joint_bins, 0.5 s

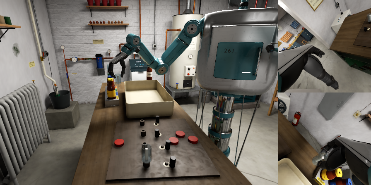R joints -5 34 52 116 23 -99 17, 281 -618 238, 0 1 -100, 62 -79 -1, 27, tips 15 25 124, 24 67 125, 6 67 125. L joints 64 38 -67 125 38 -97 73, 436 129 260, 0 0 -100, -100 0 0, 96, tips 15 12 123, 21 -106 124, 4 -106 125. Torso joints 473. Base. Camera 1066 -166 453, -87 -35 -34, -37 93 -1

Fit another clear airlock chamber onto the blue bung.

111 148 194 94 150 127 87 32 128 128 128 128 128 128 128 128 128 128 128 128 128 128 128 128 255 128 128 128 128 128 128 128 128 128 128 128 128 128
